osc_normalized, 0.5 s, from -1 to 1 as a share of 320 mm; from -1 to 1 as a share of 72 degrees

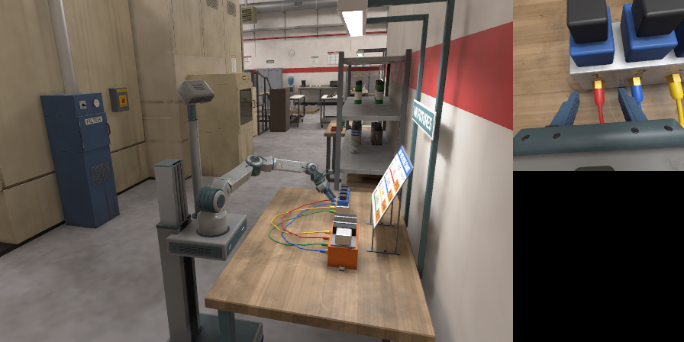R 612 527 60, 60 0 -80, -2 -100 -1, 59. Base. Camera 700 -1442 800, -26 92 -28, 96 26 -3

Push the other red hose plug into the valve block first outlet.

[-0.198, 0.000, 0.228, 0.000, 0.000, 0.000, -0.08, -0.001, 0.000, 0.001]
